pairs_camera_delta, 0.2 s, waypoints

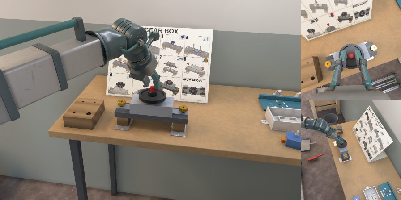R 5 -55 833, 26 44 86, 90 22 -38, 26. Camera 507, 2 -88 -47

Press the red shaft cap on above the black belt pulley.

position x=-6 y=-28 z=-32 rotation rx=+0.1 ry=+0.0 rz=+0.0 grip=+24
